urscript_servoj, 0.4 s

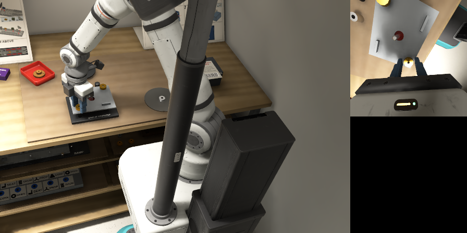R joints -41 27 120 0 33 103, 398 293 76, 0 0 -100, -88 -47 0, 33. Torso joints 480. Base. Camera -541 402 981, 63 -33 -70, -34 -93 13
servoj([-0.7155, 0.4703, 2.1001, -0.0070, 0.5714, 1.8058])
rq_move(178)
set_torso([0.480])
set_base([0.000, 0.000, 0.0000])

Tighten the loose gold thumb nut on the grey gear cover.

servoj([-0.7158, 0.4699, 2.0995, -0.0066, 0.5738, 0.9495])
